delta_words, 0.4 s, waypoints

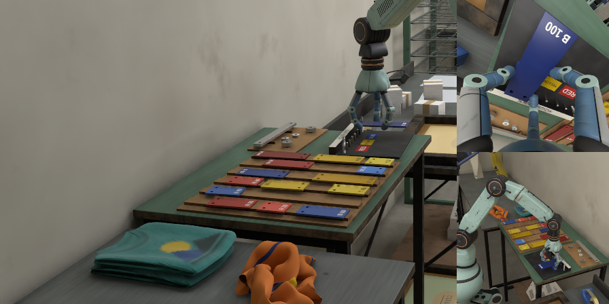R 359 510 2008, 0 100 -1, -38 -1 -92, 63, tips 0 -42 147, 33 21 146, -33 21 146. Base. Camera 559, -2 27 96, 100 7 0

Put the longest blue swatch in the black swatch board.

R left 2 down 3 away 1 tipaway 1 tipright 1 close 14t500506499i497497499m503497499 B500500500
